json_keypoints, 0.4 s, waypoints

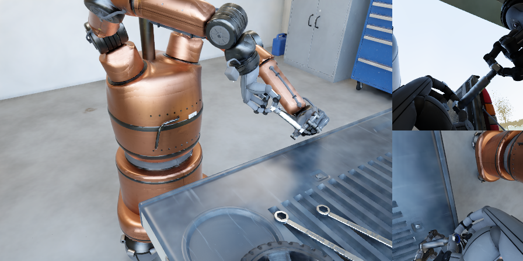R 655 -42 989, 74 46 -49, -60 10 -80, 7, tips 14 25 90, 15 51 91, 5 38 54, -8 36 48. L 718 -25 954, 31 -95 -10, -52 -8 -85, 7, tips 15 -25 90, 15 -52 91, 5 -38 52, -8 -36 47. Camera 1070 -562 1326, -69 50 -52, 59 81 -1
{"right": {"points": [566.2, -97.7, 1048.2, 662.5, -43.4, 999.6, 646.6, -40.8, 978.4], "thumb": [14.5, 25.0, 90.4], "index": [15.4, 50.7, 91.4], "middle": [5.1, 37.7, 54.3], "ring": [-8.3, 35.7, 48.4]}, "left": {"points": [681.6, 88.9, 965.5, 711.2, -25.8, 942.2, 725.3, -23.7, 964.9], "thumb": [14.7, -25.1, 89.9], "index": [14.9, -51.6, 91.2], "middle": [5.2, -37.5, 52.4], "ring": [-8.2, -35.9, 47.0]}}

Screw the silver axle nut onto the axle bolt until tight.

{"right": {"points": [566.6, -99.0, 1047.6, 662.0, -45.6, 997.2, 648.8, -38.1, 984.1], "thumb": [14.5, 28.8, 88.6], "index": [16.1, 47.2, 90.4], "middle": [5.2, 37.7, 54.2], "ring": [-8.3, 35.8, 48.4]}, "left": {"points": [681.5, 89.1, 965.6, 712.9, -25.4, 945.3, 723.3, -23.8, 962.3], "thumb": [15.7, -33.6, 86.5], "index": [17.0, -43.1, 87.1], "middle": [5.2, -37.5, 52.3], "ring": [-8.2, -35.9, 46.9]}}
